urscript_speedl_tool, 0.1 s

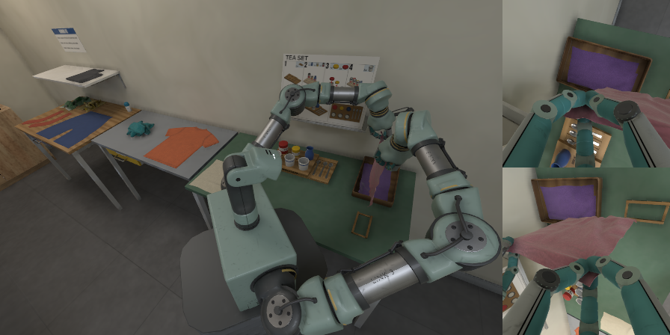R 401 558 594, 14 89 44, -85 34 -40, 0, tips 0 -4 148, 8 3 148, -4 8 148. L 481 585 781, 42 89 18, 26 7 -96, 0, tips 0 5 148, 6 -4 148, -8 -7 149. Base. Camera 892, -8 66 75, 99 13 0

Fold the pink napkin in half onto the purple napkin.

speedl(in_tool([-0.032, -0.043, 0.070, 0.10, -0.15, 0.03]), a=5) # right
rq_move(243) # right
set_thumb([0.000, 0.000, 0.000]) # right
set_index([0.000, 0.000, 0.000]) # right
set_middle([0.000, 0.000, 0.000]) # right
speedl(in_tool([0.055, -0.052, 0.039, 0.41, 0.06, 0.36]), a=5) # left
rq_move(241) # left
set_thumb([0.000, 0.000, 0.000]) # left
set_index([0.000, 0.000, 0.000]) # left
set_middle([0.000, 0.000, 0.000]) # left
set_base([0.000, 0.000, 0.00])
